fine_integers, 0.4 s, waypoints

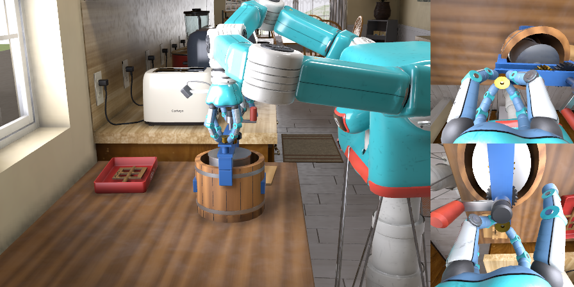R 417 -113 221, 0 0 -100, 61 -79 0, 21, tips 0 -17 123, 82 0 119, 0 18 122, -78 0 121. L 436 53 220, 0 0 -100, 65 -76 0, 22, tips 0 18 122, 18 0 122, 0 -18 123, -17 0 123. Base. Camera 429 1207 534, 3 -96 -28, -100 -2 -3
41714,-11345,22089,29734,10093,-9,2067,0,-1651,12257,8187,0,11883,0,1755,12248,-7765,0,12068,43643,5295,21999,29461,10904,68,2182,0,1768,12236,1791,0,12221,0,-1754,12269,-1720,0,12345,0,0,0

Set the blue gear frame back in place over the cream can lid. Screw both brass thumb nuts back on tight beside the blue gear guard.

41656,-11342,22138,24796,19249,-4,2658,0,-1951,12157,8162,0,12003,0,2055,12148,-7843,0,12003,43611,5260,22046,24218,20029,48,2808,0,2068,12235,2092,0,12221,0,-2054,12269,-2141,0,12325,1,0,1
